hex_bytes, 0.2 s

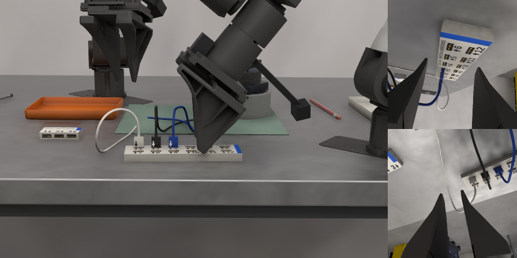R -97 125 791, -3 97 -24, 98 -2 -20, 21. L 16 204 727, -62 79 -3, 5 0 -100, 58. Camera 230, 0 25 97, 100 -1 0

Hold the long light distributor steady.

800800800800800800B758287FF8428017F17FE444
